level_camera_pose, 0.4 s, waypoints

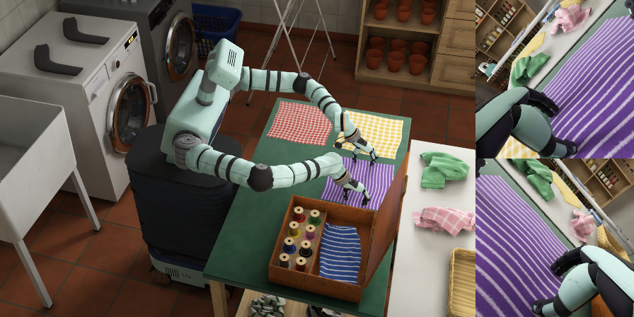R 359 1537 1349, 2 100 0, 95 -2 -31, 51, tips 13 7 104, 18 71 105, 3 71 105. L 422 1536 1547, 2 100 -1, -96 2 29, 51, tips 13 -8 105, 18 -71 105, 4 -71 106. Base. Camera 1550, -4 69 72, 100 5 0
R590884587502600500595498469051t500500500i500500500m500500500 L605884637502600499404502529051t500500500i500500500m500500500 B500500500

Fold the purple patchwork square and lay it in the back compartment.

R590885587 L606885637502600499404502529051t500501499i501500501
